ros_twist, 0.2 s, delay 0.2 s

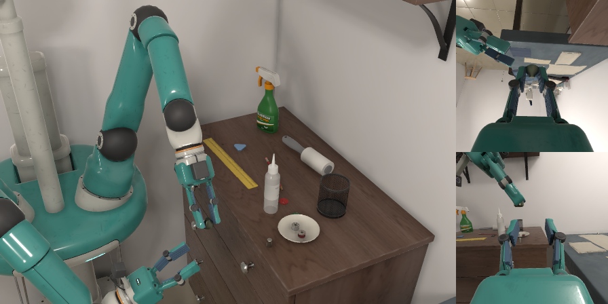R 501 234 125, 1 91 42, 100 0 -1, 50. L 467 297 187, 57 2 -82, -3 100 0, 23. Camera 1227 1 899, -76 35 -55, 42 91 0

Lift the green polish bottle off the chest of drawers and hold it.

right_twist: {linear: {x: 0.000, y: 0.000, z: 0.000}, angular: {x: 0.00, y: 0.00, z: 0.00}}
right_gripper: {position: 0.050}
left_twist: {linear: {x: 0.033, y: -0.074, z: -0.064}, angular: {x: 0.00, y: 0.00, z: 0.00}}
left_gripper: {position: 0.017}
